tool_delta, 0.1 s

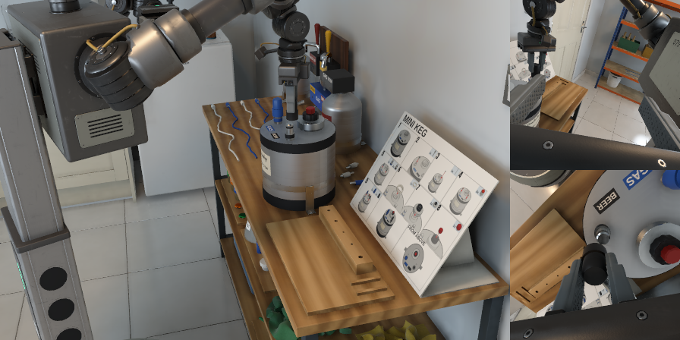R 69 526 1409, -1 100 0, 23 0 97, 25. L -252 346 1614, 47 11 -87, -87 -7 -48, 110. Camera 833, -2 45 89, 100 5 0

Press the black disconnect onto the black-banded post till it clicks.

R506508507500500500476 L500500499
